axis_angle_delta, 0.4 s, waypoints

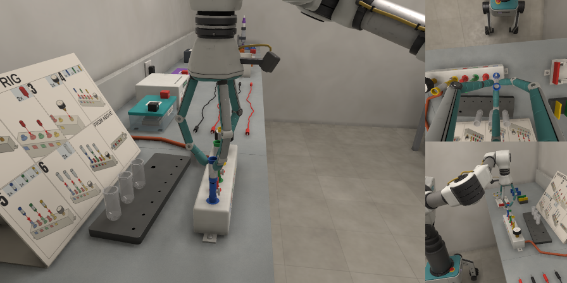R 576 -75 139, 0 0 -100, 51 86 0, 15, tips 0 -13 198, 12 7 199, -13 7 199. Camera 486 400 393, 17 -89 -41, -98 -19 1

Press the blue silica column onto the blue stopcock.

position: 0.2 0.0 1.4; gripper: 2.6; thumb: 0.0 -0.7 0.1; index: 0.4 0.2 0.0; middle: -0.4 0.2 0.0
